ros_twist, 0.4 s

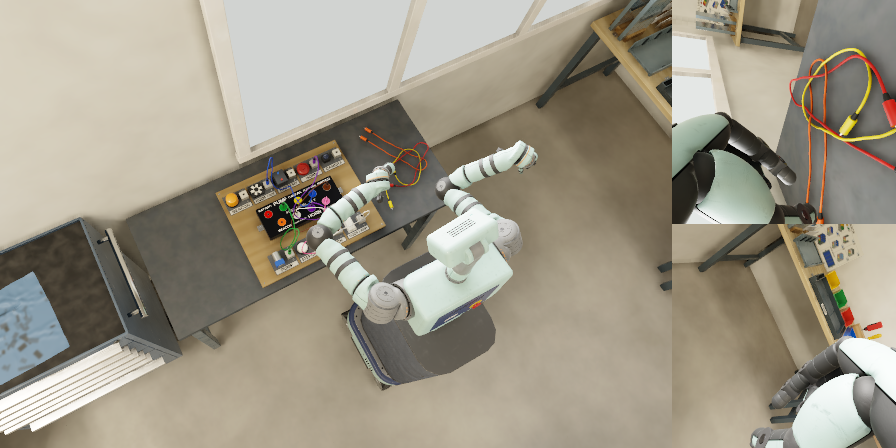R 270 -524 1057, -25 -4 -97, 17 -99 0, 11, tips 13 23 104, 13 55 105, 5 37 62. L 542 -70 961, 54 5 -84, -8 100 0, 11, tips 13 -23 104, 13 -56 106, 5 -37 62. Base. Camera -60 591 2694, 26 -22 -94, -47 -88 7

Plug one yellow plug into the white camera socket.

right_twist: {linear: {x: 0.000, y: -0.002, z: -0.001}, angular: {x: 0.00, y: 0.00, z: 0.00}}
right_gripper: {position: 0.011}
right_thumb: {thumb_x: 0.000, thumb_y: 0.000, thumb_z: 0.000}
right_index: {index_x: 0.000, index_y: 0.000, index_z: 0.000}
right_middle: {middle_x: 0.000, middle_y: 0.000, middle_z: 0.000}
left_twist: {linear: {x: 0.000, y: -0.002, z: 0.000}, angular: {x: 0.00, y: 0.00, z: 0.00}}
left_gripper: {position: 0.011}
left_thumb: {thumb_x: 0.000, thumb_y: 0.000, thumb_z: 0.000}
left_index: {index_x: 0.000, index_y: 0.000, index_z: 0.000}
left_middle: {middle_x: 0.000, middle_y: 0.000, middle_z: 0.000}
cmd_vel: {linear: {x: 0.003, y: -0.184}, angular: {z: 0.001}}
